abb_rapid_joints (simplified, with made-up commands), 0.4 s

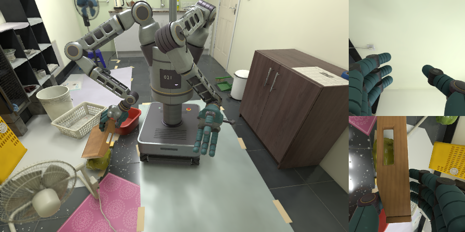R joints 70 92 19 119 22 -98 -20, 289 -492 409, 6 -68 -73, 25 -70 67, 3, tips 0 -17 232, 37 13 235, 0 14 234, -37 15 234. L joints -21 99 -48 117 11 -112 -146, 745 206 746, 98 -21 1, -1 1 100, 84, tips 0 58 232, 37 -55 235, 0 -55 235, -37 -55 235. Torso joints 9. Camera 1314 109 1287, -81 -6 -59, -8 100 1
T_ROB_R: MoveAbsJ [69.7,91.8,18.9,118.7,22.4,-97.6,-19.9], v10, fine, tool0;
T_ROB_R: g_MoveTo 3.3;
T_ROB_R: Set_thumb [0.0,-17.2,231.5];
T_ROB_R: Set_index [36.8,13.4,235.0];
T_ROB_R: Set_middle [0.0,14.4,233.6];
T_ROB_R: Set_ring [-36.8,15.3,234.4];
T_ROB_L: MoveAbsJ [-21.3,98.6,-47.5,116.8,11.2,-112.3,-146.1], v10, fine, tool0;
T_ROB_L: g_MoveTo 83.9;
T_ROB_L: Set_thumb [0.0,57.5,231.7];
T_ROB_L: Set_index [36.8,-54.6,234.7];
T_ROB_L: Set_middle [0.0,-54.7,234.6];
T_ROB_L: Set_ring [-36.8,-54.6,234.7];
Set_torso [9.5];

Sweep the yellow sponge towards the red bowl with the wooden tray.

T_ROB_R: MoveAbsJ [70.6,87.8,20.1,122.2,23.2,-96.5,-20.6], v80, fine, tool0;
T_ROB_R: g_MoveTo 0.0;
T_ROB_R: Set_thumb [0.0,3.4,222.3];
T_ROB_R: Set_index [36.9,4.1,231.2];
T_ROB_R: Set_middle [0.0,4.3,229.5];
T_ROB_R: Set_ring [-36.9,2.5,229.9];
T_ROB_L: g_MoveTo 84.7;
